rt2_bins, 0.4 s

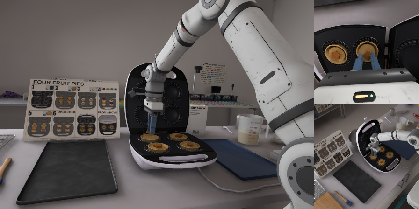R 635 73 104, 0 1 -100, 100 -6 0, 22. Base. Camera -102 352 327, 92 -37 -15, -36 -93 7

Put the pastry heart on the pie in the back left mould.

0 128 129 125 127 129 128 209 128 128 128
